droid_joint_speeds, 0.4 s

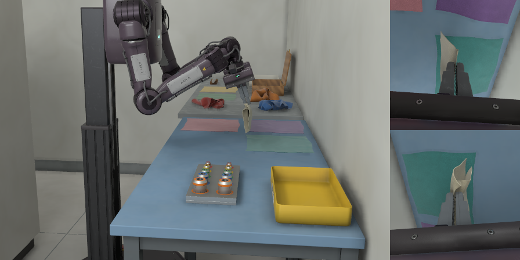R joints 6 -1 -18 117 -22 -105 -52, 478 -92 177, 34 -1 -94, -94 0 -34, 2. L joints 14 14 -37 117 27 -105 -78, 478 91 181, 35 0 -94, 94 0 35, 2. Torso joints 845. Base. Camera 421 -1879 493, -7 97 -23, 100 8 0

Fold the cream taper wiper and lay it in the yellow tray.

[0.00, 0.00, 0.00, 0.00, 0.00, 0.00, 0.00, 0.96, 0.00, 0.00, 0.00, 0.00, 0.00, 0.00, 0.00, 1.00, 0.000, 0.000, 0.000, 0.000]
